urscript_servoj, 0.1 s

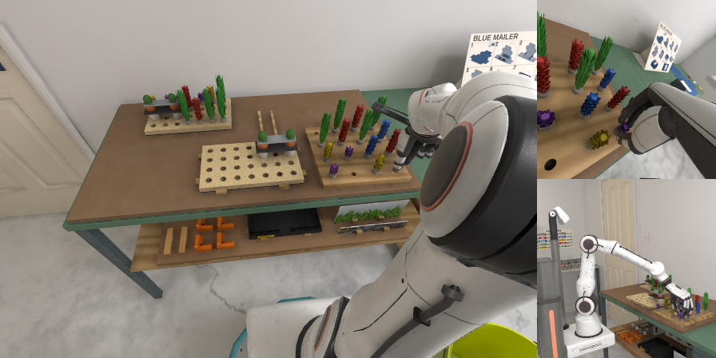R joints 32 0 119 -31 31 26, 516 -311 82, 0 0 -100, 65 -76 0, 18, tips 21 46 177, 34 85 178, 9 86 178, -14 57 93, -30 56 83. Torso joints 326. Base. Camera 18 148 629, 65 -6 -76, -10 -100 0
servoj([0.5648, 0.0052, 2.0758, -0.5382, 0.5454, 0.4580])
rq_move(222)
set_thumb([0.021, 0.046, 0.177])
set_index([0.034, 0.085, 0.178])
set_middle([0.009, 0.086, 0.178])
set_ring([-0.014, 0.057, 0.093])
set_little([-0.030, 0.056, 0.083])
set_torso([0.326])
set_base([0.000, 0.000, 0.0000])

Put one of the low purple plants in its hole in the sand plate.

rq_move(252)
set_thumb([0.022, 0.058, 0.174])
set_index([0.033, 0.078, 0.176])
set_middle([0.009, 0.081, 0.176])
set_ring([-0.014, 0.057, 0.089])
set_little([-0.029, 0.057, 0.079])
